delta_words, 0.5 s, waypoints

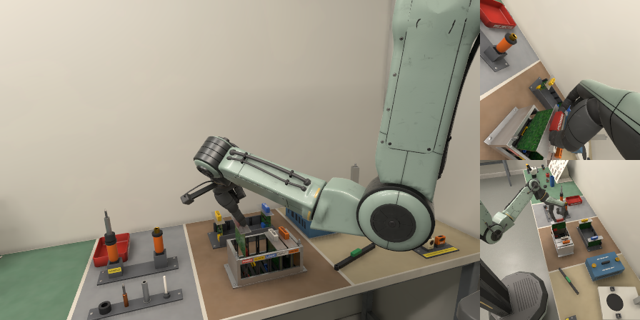R -22 355 745, 38 91 17, -27 -7 96, 26, tips 18 26 148, 20 87 149, 8 55 76, -14 52 67. Base. Camera 1340, -1 26 97, 100 5 0

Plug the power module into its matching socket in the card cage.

R left 2 down 6 away 6 tipnear 2 tipright 1 close 16t503519496i502481496m500500500r500500500
